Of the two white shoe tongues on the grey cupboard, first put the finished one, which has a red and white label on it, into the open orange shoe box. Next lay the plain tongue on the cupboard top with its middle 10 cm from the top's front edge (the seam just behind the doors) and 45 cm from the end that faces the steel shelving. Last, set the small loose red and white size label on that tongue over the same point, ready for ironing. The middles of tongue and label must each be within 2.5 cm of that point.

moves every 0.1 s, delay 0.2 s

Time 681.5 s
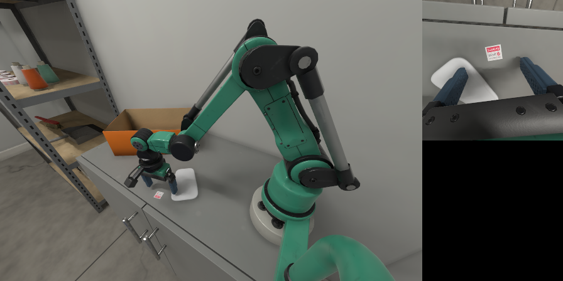C537 R461598317502600504404500529076

R496493494484501505460
R496498493483500505500
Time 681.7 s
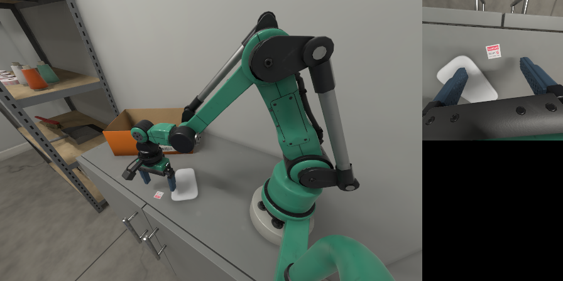C537 R460592316499600496404500529076

R496501493483500506466
R496502494484500505500
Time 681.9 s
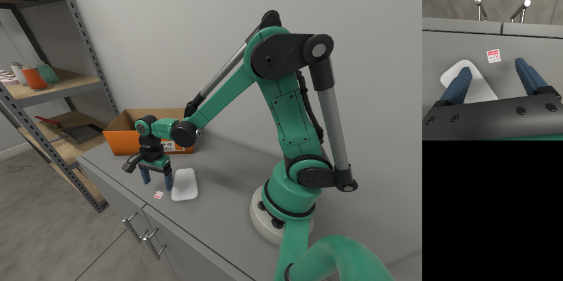C537 R459591315495599484405500530052

R497502495487500504500
R498502496491500503500
